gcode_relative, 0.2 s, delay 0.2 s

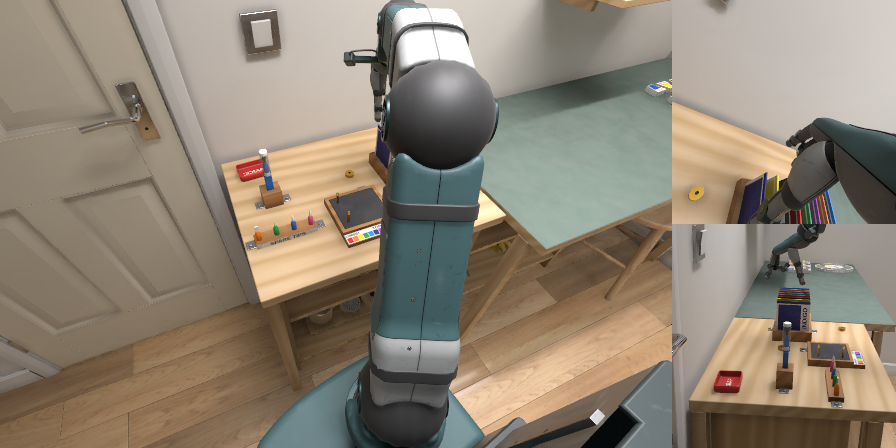R 582 -340 1022, 0 0 -100, 82 -57 0, 71, tips 15 -12 123, 16 105 124, 6 44 79. Camera 7 132 1424, 56 -35 -75, -53 -85 0

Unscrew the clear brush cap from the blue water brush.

G91 G1 X-0.2 Y22.2 Z6.0 A0.4 B-4.3 C-2.0 S53.3
M100 (thumb) 0.2 14.1 1.0
M100 (index) -0.1 -9.6 0.8
